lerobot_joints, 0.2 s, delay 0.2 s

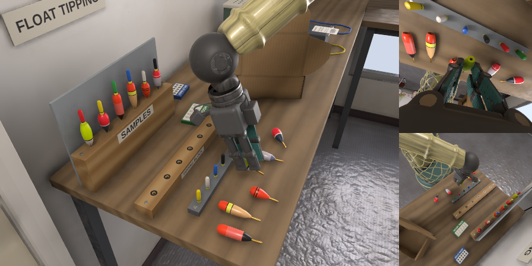R joints 131 27 36 99 -40 -73 40, 694 -174 871, -33 -1 -94, -3 -100 2, 19. Torso joints 489. Camera 603 321 1333, 29 -73 -62, -94 -35 -3
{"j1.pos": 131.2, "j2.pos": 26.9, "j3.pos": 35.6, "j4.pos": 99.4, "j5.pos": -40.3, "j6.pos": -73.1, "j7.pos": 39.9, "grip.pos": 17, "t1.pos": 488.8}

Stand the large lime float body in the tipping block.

{"j1.pos": 136.4, "j2.pos": 23.2, "j3.pos": 34.2, "j4.pos": 103.2, "j5.pos": -48.5, "j6.pos": -58.4, "j7.pos": 48.5, "grip.pos": 12, "t1.pos": 487.9}
